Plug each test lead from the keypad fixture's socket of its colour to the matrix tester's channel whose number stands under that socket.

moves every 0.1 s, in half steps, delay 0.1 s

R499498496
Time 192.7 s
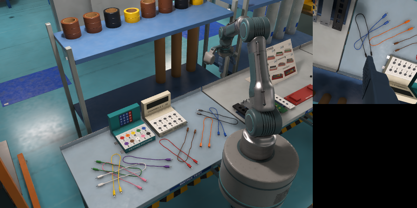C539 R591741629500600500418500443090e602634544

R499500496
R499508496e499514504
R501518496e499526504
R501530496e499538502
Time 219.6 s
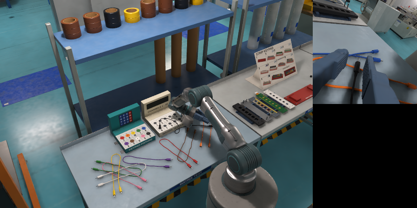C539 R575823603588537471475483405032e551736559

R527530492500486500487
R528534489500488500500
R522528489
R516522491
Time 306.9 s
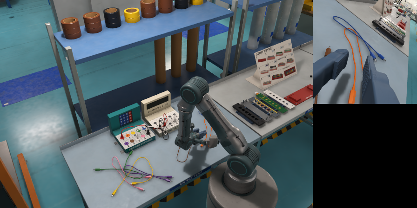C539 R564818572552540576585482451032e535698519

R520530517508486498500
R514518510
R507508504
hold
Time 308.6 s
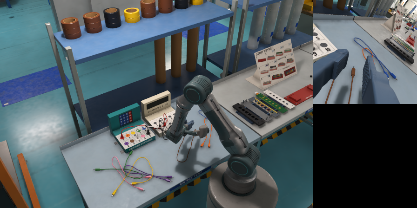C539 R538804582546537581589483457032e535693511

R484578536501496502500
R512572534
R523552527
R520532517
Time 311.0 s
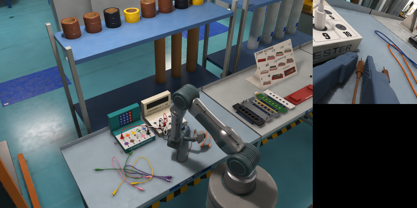C539 R539832598536537586593485467013e529715531

R510506499
hold
hold
hold
R506488498
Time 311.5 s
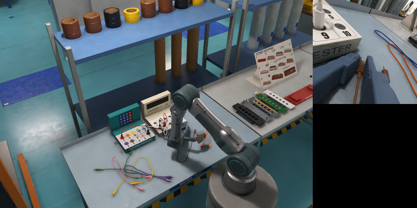C539 R539832598537537585593484467011e529715531

R504468499502502501500
R499442498507510517500
R498428494509520531500
R495424491508528539500
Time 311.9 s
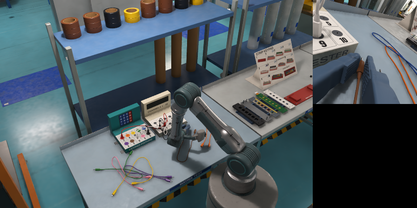C539 R539824598538537585592492462011e533706527

R493430490508532546500
R490436488509532550500
R488442487509532550500
R486446488506532548500
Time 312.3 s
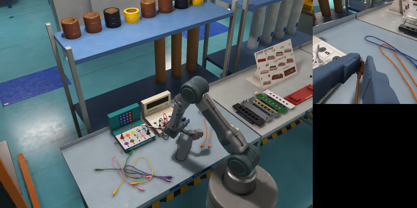C539 R537810596542546578579524443011e541693519

R484450488506532548500
R481454485505532551500
R477460480505532551500
R470468476503530551500
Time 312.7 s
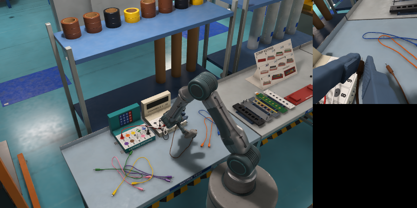C539 R533801593541558570549551429011e549684512

R461478474501530550500
R455488476498532549500
R451496484496532549500
R451500496498532549500
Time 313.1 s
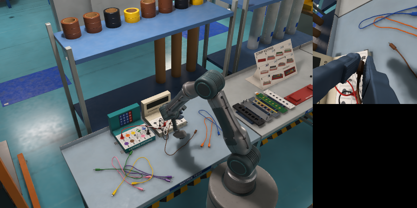C539 R525797587533571562511562422011e553680507

R452500508498534549500
R453500518497536547500
R455500524497538545500
R458500527497538545500
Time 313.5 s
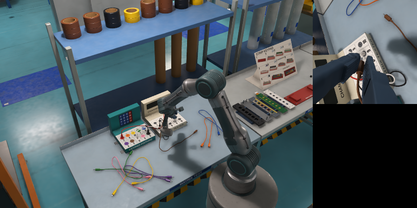C539 R514797590521582553470557424011e553681510

R459500531497538545500
R460498533497538545500
R459498536497540545500
R457500538497540545500
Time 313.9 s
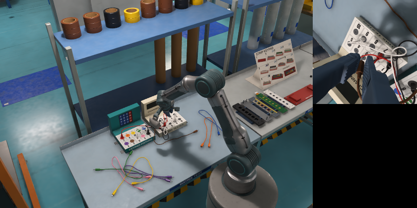C539 R505798597508588547433540437011e553683515

R455502543496540543500
R453510546496540543500
R455522543494538542500
R468550531492536534500
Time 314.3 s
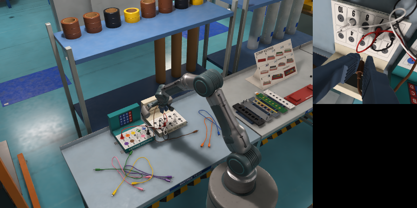C539 R495800606494590543409513460011e551688522

R481572518491530524500
R492574507494518514500
R498558501
R503538497
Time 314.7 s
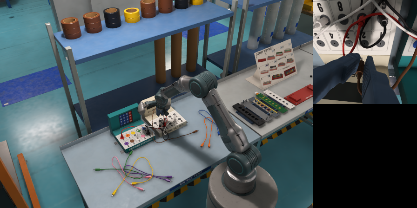C539 R490814610488591539403496478011e547696529

R503524497
R501510498
hold
hold
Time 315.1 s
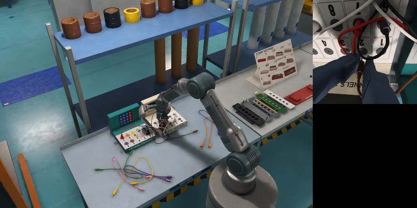C539 R490819610487591540403496477011e546697530

hold
R502504499498500499500
R504508499495500497500
R506508492496500499500
R509502487
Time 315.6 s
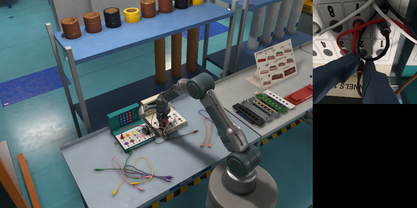C539 R491820610488592538403497477011e546698531

R507498488
hold
R501500498
R502502499
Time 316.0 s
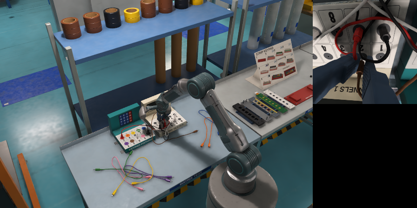C539 R492820608488592537403497477011e546698530

R501504498
R501504498
R501504498
R502504499
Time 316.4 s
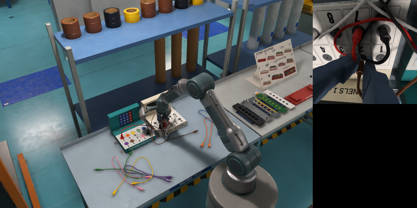C539 R491822608488592537403497477011e546698531

hold
R504502499
hold
hold
R501512498
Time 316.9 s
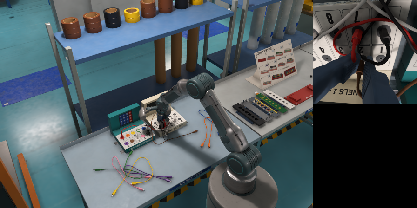C539 R491822608488592537403496477011e546698531

R501520498
R503518497
R503512497498500501510
R503508497498500501505
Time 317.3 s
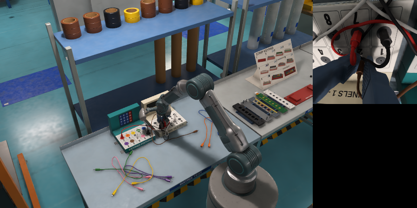C539 R491823608488592538403496477010e545699531

R504500499496500499500
R504498499488500495500
R502492499479502492500
R501492498472502492500
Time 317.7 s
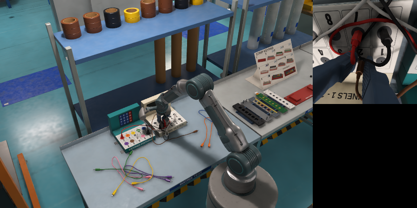C539 R492823608491595530402498478016e545701533

R501492498472500492500
R503492497472500492500
R505494494474500491500
R503496497482500495500
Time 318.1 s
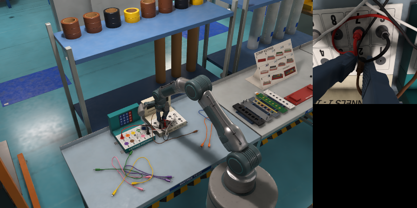C539 R492822607497599511402500478016e544707538

hold
hold
R503496497502500499484
hold
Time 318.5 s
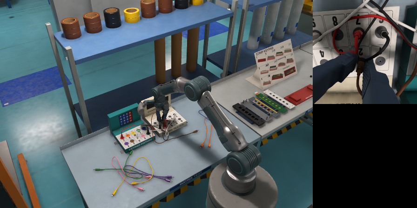C539 R492822607498600508402500478016e544708539

hold
hold
R504498501
R504508501
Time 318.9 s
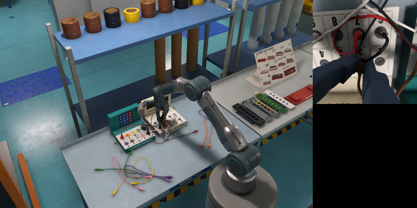C539 R492822607498600508402500478010e544708539

R504522501
R504534499
R504542499
R504534499
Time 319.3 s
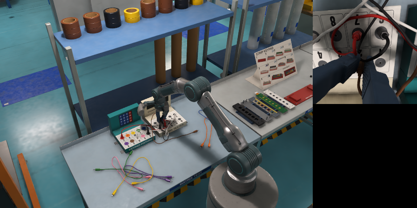C539 R492824607498600510402500478010e543709539

R504532499
R504518499
R504504499
R504500499
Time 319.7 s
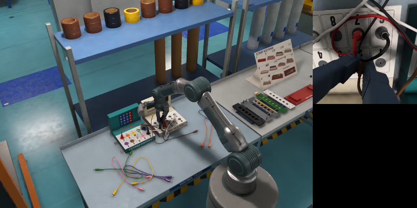C539 R492824607498600509402500478010e543709539

hold
hold
R504498499
R504498499498500501510
R504498499500500500506
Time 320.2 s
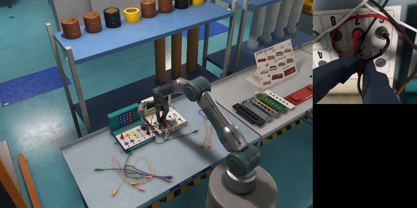C539 R492824607498600508402500478011e543709539

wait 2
R501498498
hold
R499494498
R499482498
R500464500
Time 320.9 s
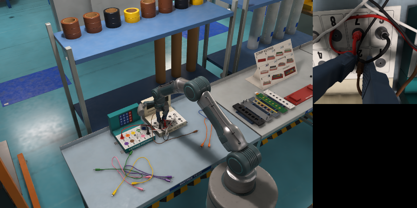C539 R491824607498600508402500478017e543708539

R502438499498498501500
R505418496496494499500
R513412494485476500500
R524422489475460499515
